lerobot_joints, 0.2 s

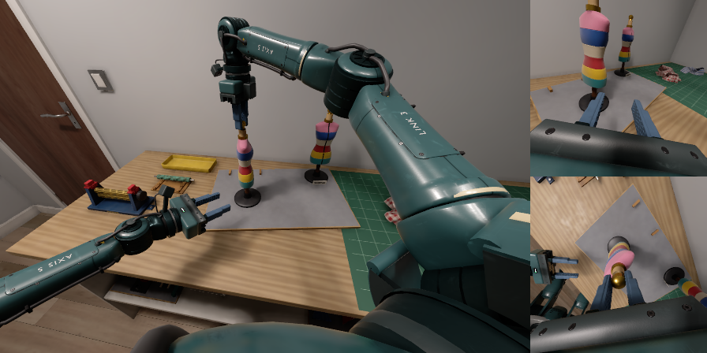R joints 111 22 -100 47 -74 102 168, 600 -220 325, 1 0 -100, 60 -80 0, 23. L joints 68 30 -92 96 -25 7 -93, 486 -94 150, 25 -95 -19, -97 -24 -9, 49. Torso joints 404. Base. Head -28 38. Camera 106 -40 525, 70 -37 -61, -47 -89 0
{"right_j1.pos": 111.4, "right_j2.pos": 21.8, "right_j3.pos": -99.7, "right_j4.pos": 46.7, "right_j5.pos": -74.4, "right_j6.pos": 102.1, "right_j7.pos": 168.0, "right_grip.pos": 21, "left_j1.pos": 67.7, "left_j2.pos": 30.3, "left_j3.pos": -91.8, "left_j4.pos": 96.0, "left_j5.pos": -25.0, "left_j6.pos": 7.2, "left_j7.pos": -92.6, "left_grip.pos": 44, "t1.pos": 403.6, "forward.pos": 0.0, "left.pos": 0.0, "turn_left.pos": 0.0, "pan.pos": -27.7, "tilt.pos": 37.7}

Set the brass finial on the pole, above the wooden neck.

{"right_j1.pos": 111.3, "right_j2.pos": 22.0, "right_j3.pos": -99.8, "right_j4.pos": 47.1, "right_j5.pos": -74.5, "right_j6.pos": 102.0, "right_j7.pos": 168.1, "right_grip.pos": 16, "left_j1.pos": 66.3, "left_j2.pos": 22.3, "left_j3.pos": -93.3, "left_j4.pos": 89.6, "left_j5.pos": -24.2, "left_j6.pos": -2.1, "left_j7.pos": -90.6, "left_grip.pos": 44, "t1.pos": 403.6, "forward.pos": 0.0, "left.pos": -0.1, "turn_left.pos": 0.0, "pan.pos": -27.7, "tilt.pos": 37.7}
